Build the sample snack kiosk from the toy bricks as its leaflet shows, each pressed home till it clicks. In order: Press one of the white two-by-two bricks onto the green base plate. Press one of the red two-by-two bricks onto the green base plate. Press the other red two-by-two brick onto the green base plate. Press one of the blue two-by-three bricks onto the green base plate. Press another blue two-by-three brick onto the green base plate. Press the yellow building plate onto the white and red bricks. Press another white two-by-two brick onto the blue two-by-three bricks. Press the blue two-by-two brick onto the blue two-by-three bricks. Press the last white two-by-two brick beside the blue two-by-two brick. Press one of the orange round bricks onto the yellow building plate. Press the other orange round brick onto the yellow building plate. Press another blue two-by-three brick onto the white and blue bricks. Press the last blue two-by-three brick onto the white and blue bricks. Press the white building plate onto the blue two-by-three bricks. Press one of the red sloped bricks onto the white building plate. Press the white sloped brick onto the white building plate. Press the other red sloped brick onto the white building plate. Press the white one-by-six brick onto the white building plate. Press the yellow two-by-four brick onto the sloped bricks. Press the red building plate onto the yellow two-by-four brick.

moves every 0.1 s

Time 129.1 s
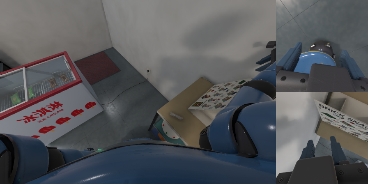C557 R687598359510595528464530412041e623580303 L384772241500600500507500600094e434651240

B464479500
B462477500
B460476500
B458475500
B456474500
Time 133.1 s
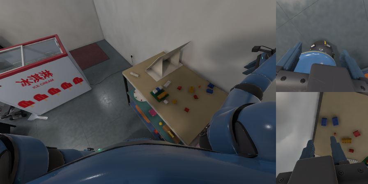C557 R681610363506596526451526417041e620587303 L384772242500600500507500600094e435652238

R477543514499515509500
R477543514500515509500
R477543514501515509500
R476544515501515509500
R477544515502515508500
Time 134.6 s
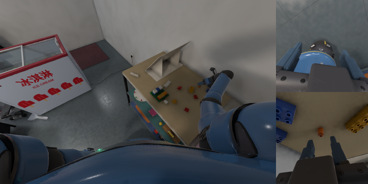C557 R648672384490591539403500476041e600617302 L384772242500600500507500600094e435652238

hold
hold
R501506500
R501512501501500500500
R500514501
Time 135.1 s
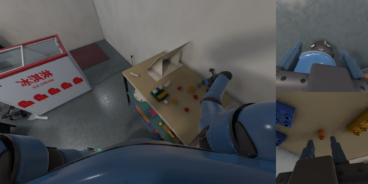C557 R649675385490591540403500476041e600616303 L384772242500600500507500600094e435652238

R500513500
hold
R500502499
hold
hold
R500499500500500500466
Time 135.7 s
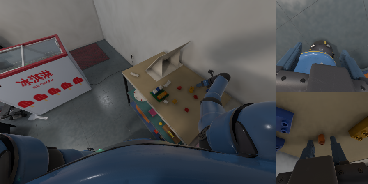C557 R649678385490591540403500476041e600616303 L384772242500600500507500600094e435652238

hold
hold
hold
R500500500
hold
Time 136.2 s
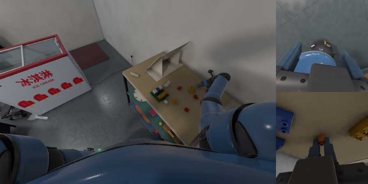C557 R649678385490591540403500476015e600616303 L384772242500600500507500600094e435652238

hold
hold
R500490500
R499480500
R495472498500499500500
R489468496501497500500
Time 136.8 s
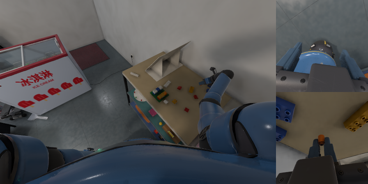C557 R647669384490591540403501475015e599618302 L384772242500600500507500600094e435652238

R476470492501496501500
R462476488500495501500
R454483486500495501500
R451489485500495501500
R449493484500495501500
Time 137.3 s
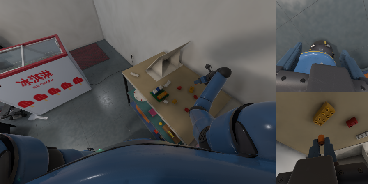C557 R625658377487590540406501467015e588631295 L384772242500600500507500600094e435652238

R448494483500494501500
R448495483500494501500
R448496484500494501500
R448497484500494501500
R448498483500494501500
